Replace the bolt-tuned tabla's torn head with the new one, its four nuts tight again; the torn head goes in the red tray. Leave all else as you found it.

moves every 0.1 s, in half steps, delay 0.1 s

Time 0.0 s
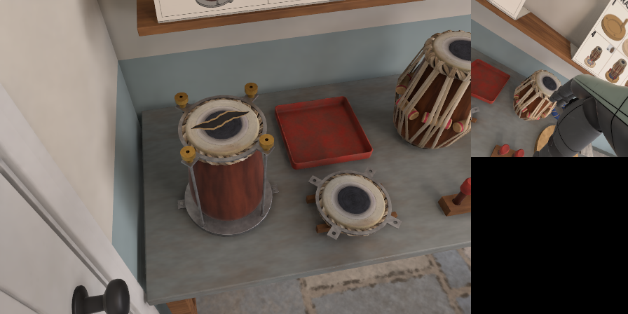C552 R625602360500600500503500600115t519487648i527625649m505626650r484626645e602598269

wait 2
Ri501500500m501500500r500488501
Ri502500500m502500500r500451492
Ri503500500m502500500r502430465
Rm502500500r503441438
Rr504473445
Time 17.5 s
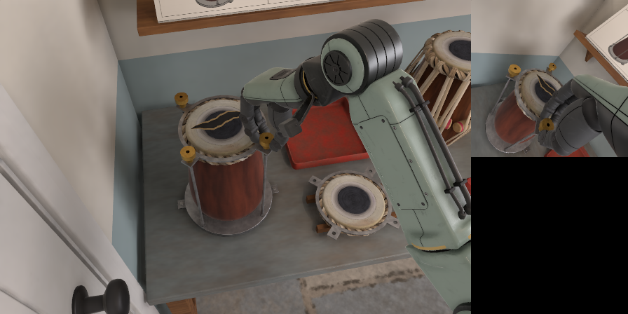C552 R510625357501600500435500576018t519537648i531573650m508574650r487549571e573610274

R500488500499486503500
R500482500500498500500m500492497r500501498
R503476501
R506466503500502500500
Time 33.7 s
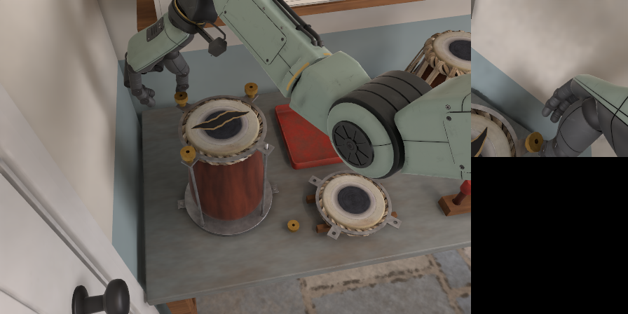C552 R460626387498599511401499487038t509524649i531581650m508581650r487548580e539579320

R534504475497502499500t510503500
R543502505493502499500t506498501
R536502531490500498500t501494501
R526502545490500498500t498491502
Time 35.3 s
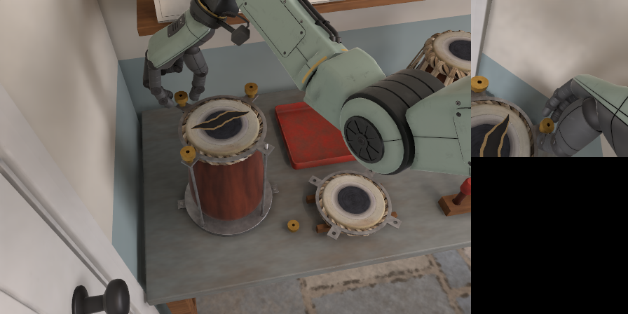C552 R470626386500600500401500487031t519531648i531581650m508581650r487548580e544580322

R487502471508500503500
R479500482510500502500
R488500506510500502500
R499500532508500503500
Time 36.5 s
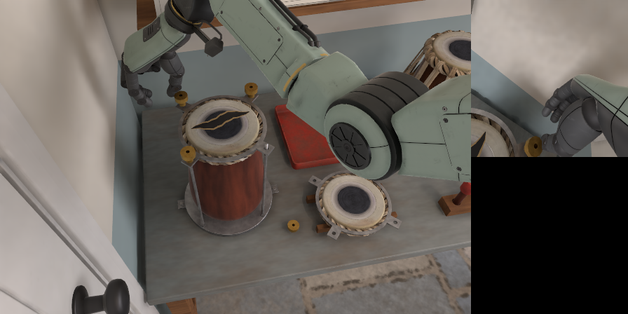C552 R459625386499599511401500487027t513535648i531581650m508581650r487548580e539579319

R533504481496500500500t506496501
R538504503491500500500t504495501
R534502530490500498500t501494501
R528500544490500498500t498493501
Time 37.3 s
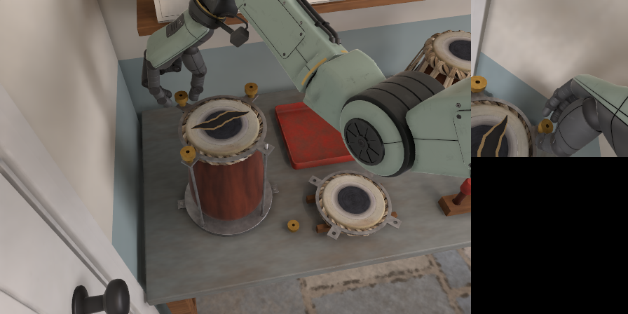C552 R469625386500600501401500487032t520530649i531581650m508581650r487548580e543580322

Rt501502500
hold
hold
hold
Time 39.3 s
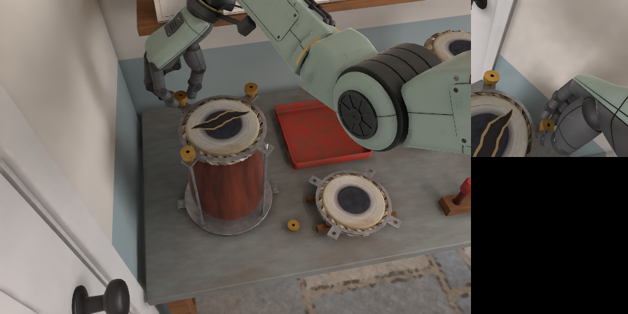C552 R470625386500600500405500469018t519537648i531573650m508574649r487548574e541573328

R500478500t501513497i499492498m500494498r500501497
R503470496t501512497m499495498r500501497
R508466489500504500500
R513468482499508498500r500501498
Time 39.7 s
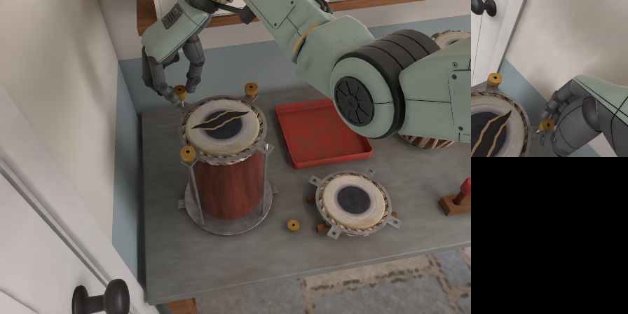C552 R470620386500600501408500462018t519536648i531572650m508574649r487550569e540571329

R524482467497514499500t501514496i498492497m500494498r500502499
R531494457498520501500t502516496i498491497
R534502453500522500500t502518494i498490496m500493497
R537500449500522500500
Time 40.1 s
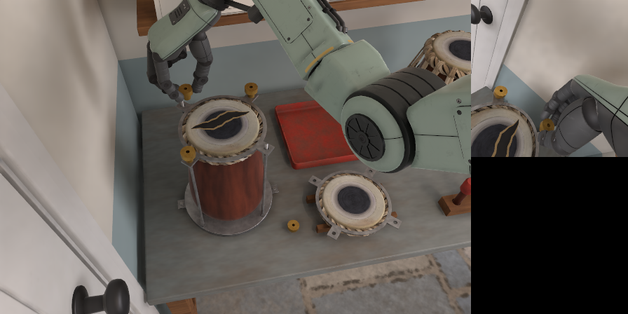C552 R475616379500600500404500472018t519536648i531572650m508574649r487552567e545581321

R540500443497524499500m500492497
R541502440497526499500t502518495
R544502437499528498500
R552502430499532498500
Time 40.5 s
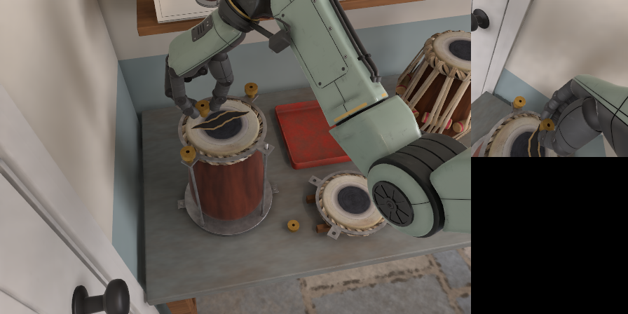C552 R483616367499600500400500491017t519537648i531572650m508574649r487552567e553595308

R555502424499534498500
R556510421499538498500
R558520420497542499500
R554534427497544499500
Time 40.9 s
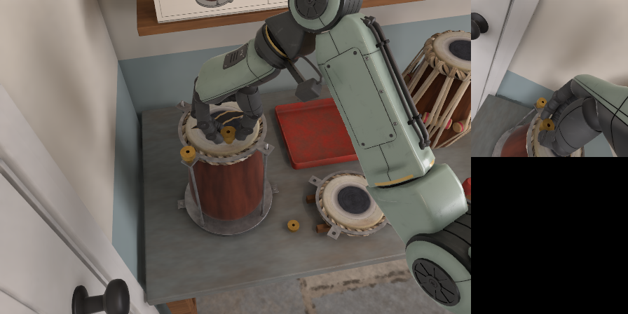C552 R495617351500600501402500518017t519537648i531572650m508574649r487552567e564606288

R544550437499546498500
R538566447499546498500
R529588460500548500500
R518606475500550500500
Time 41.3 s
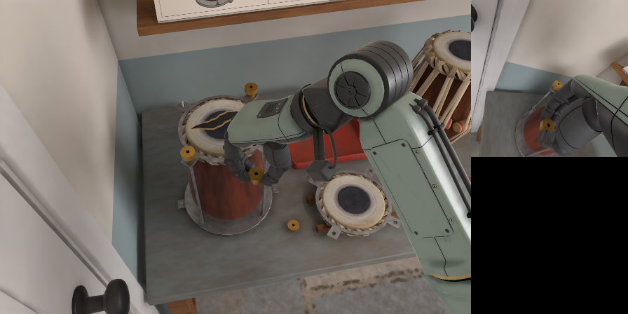C552 R506627336500600500414500551017t519537648i531572650m508574649r487552567e578612264

R509616486500548500500
R503620496502544499500
R500622500502542499500
R500620500502542499500
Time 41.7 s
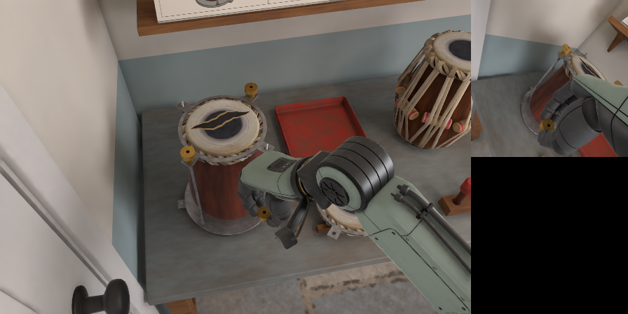C552 R509652333500600499438501579017t519537648i531572650m508574649r487552567e589611251

R500614500503542501500
R498606501503540501500
R498588501500524500500
R498570501500508500500
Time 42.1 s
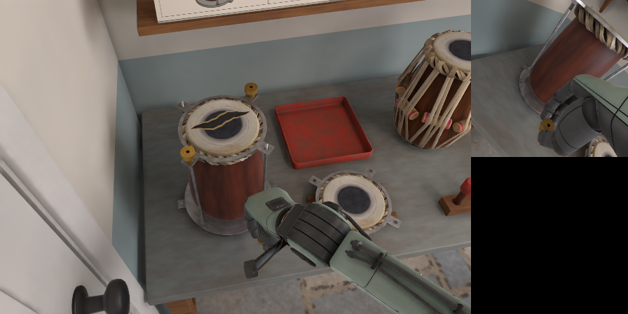C552 R509677333500600500466500594017t519537648i531572650m508574649r487552567e590611252

R499552498
R499536498
R500524500
R500516500t501515496i499492498m500494498
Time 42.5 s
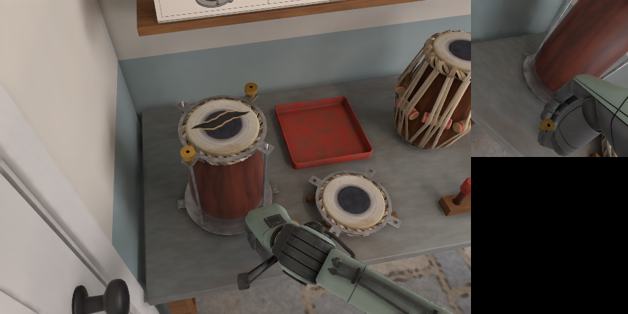C552 R509690333500600500470500595017t519537648i531572650m508574649r487552567e588611254

R500508500t501513497m500495498
Rt501512497i499493498
Rt501514496i499492497m500494497
Rt501517495m499493497
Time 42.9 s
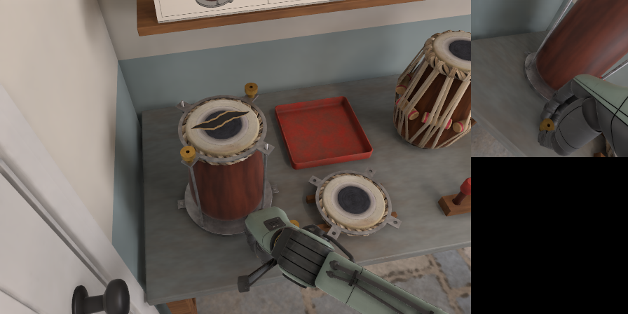C552 R508692333500600500470500595018t519536649i531572650m508574649r487552567e588611255

Rt501513496i499494498m500495498
Rt500504499i499498500m500498500
Rt500499500i500501500m500501500
Rm500501500
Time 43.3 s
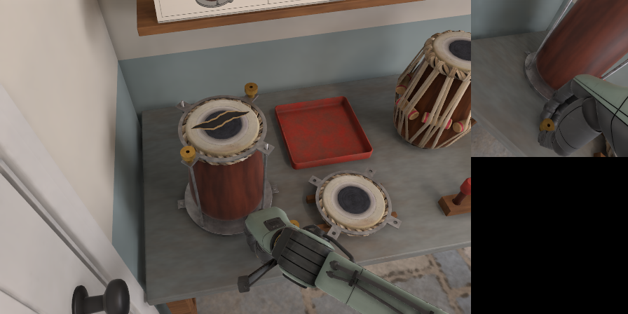C552 R509692333500600500470500595018t519536648i531572650m508574649r487552567e588611254

Rt500499500i500501500m500501500
Rt500499500i500501500m500501500
Rt500497500i499503500m500503500
Rt500495500i499508500m500506500r500498503
Rt501497500m500505500r500497507
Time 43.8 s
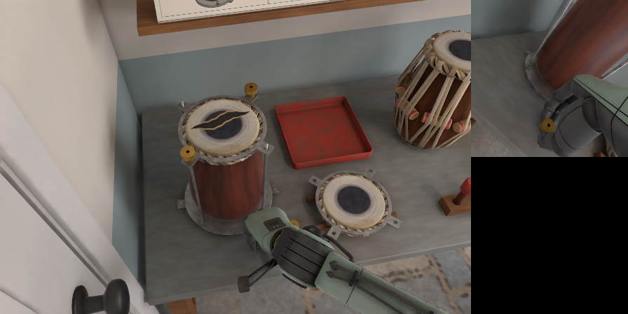C552 R509692333500600500470500595023t519533649i531574650m508576649r487552567e588611254

Rt501499500i500504500r500497508
R500498500t500501500r500499507
R500482500t500501500r500500505
R500462500
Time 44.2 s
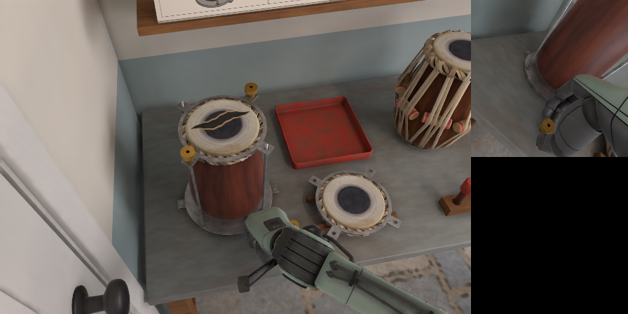C552 R509692333500600500470500595032t519530649i531581650m508581650r487549576e588611254

R496442500r500500502
R488426499
R475408500500498500500
R466396500500496500500
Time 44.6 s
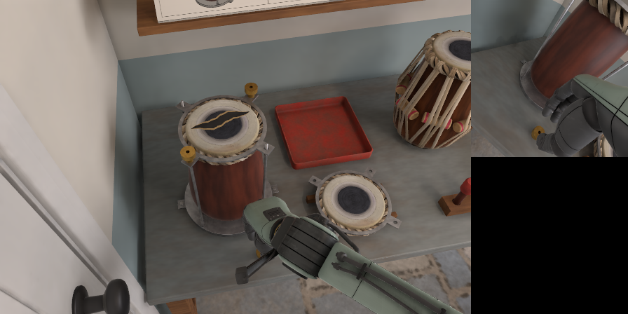C552 R507680332500600500470500595031t519531649i531581650m508581650r487549579e589611253

R461392498499496498500
R461392498499496498500
R461392498
R461390498497496499500
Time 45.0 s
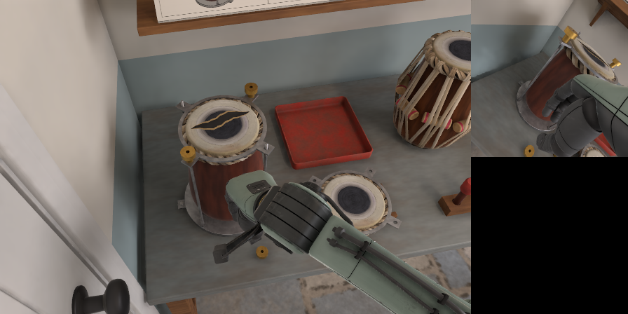C552 R500656332500600501467499594031t519531649i531581650m508581650r487549579e585612257

R458390502497494499500
R455394508
R452398520500496500500
R447408537500494500500
